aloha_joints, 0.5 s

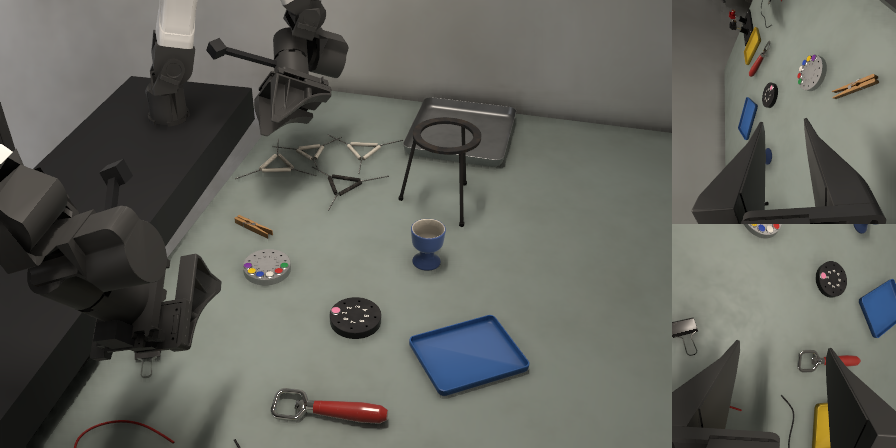R joints 4 -17 148 26 61 94, 303 -164 155, 32 50 -80, 93 -1 37, 75. L joints -29 15 140 48 26 5, 267 237 145, 29 -87 -40, -58 17 -79, 34. Camera 647 -751 728, -22 77 -60, 97 25 -3
[-0.504, 0.253, 2.439, 0.846, 0.450, 0.089, 0.46, 0.062, -0.304, 2.583, 0.448, 1.066, 1.648, 1.00]

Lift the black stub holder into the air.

[-0.474, 0.379, 2.314, 0.960, 0.443, -0.335, 0.46, 0.208, -0.091, 2.400, 0.432, 1.235, 1.443, 1.00]
